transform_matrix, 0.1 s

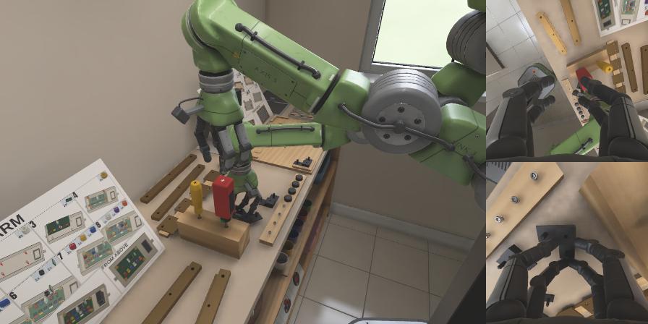R 612 -189 37, 0 0 -100, 88 47 0, 22, tips 18 -20 146, 18 18 146, -18 7 146, -18 -3 146. L 634 -18 336, 0 0 -100, 66 -75 0, 39, tips 18 27 147, 18 -27 147, -18 -27 147, -18 27 147. Base. Camera 562 492 676, 5 -83 -56, -100 -4 -3
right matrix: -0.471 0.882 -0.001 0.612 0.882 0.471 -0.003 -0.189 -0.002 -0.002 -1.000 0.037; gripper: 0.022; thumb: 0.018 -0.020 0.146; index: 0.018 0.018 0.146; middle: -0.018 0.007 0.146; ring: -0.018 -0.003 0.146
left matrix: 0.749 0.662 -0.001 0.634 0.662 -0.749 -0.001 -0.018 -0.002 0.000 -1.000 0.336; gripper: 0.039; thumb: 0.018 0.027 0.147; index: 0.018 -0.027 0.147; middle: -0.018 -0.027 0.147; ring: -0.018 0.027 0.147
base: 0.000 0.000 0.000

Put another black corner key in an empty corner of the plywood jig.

right matrix: -0.432 0.902 -0.001 0.606 0.902 0.432 -0.002 -0.197 -0.001 -0.002 -1.000 0.062; gripper: 0.007; thumb: 0.018 -0.002 0.139; index: 0.018 -0.006 0.135; middle: -0.018 -0.018 0.132; ring: -0.018 0.022 0.131
left matrix: 0.749 0.662 -0.002 0.634 0.662 -0.749 -0.001 -0.018 -0.001 -0.001 -1.000 0.336; index: 0.018 -0.028 0.147; middle: -0.018 -0.028 0.147; ring: -0.018 0.028 0.147
